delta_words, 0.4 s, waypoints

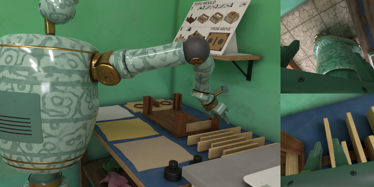R 393 394 1161, 64 70 32, 44 0 -90, 23. L -446 579 1314, 0 100 0, 97 0 -23, 110. Base. Camera 1307, 1 23 97, 100 -2 0

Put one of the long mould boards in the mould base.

R right 4 down 7 near 1 tipaway 1 tipright 1 L right 0
